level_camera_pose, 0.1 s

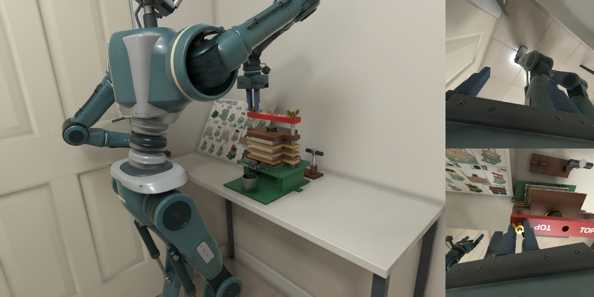R 106 189 1098, 0 100 -1, 84 -1 -54, 16. L -299 524 1143, 4 99 -10, 83 -9 -55, 110. Base. Camera 1239, -2 30 95, 100 7 0
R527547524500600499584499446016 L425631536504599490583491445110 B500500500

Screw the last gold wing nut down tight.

R526547524501600499555499417000 L425631536505599490583491445110
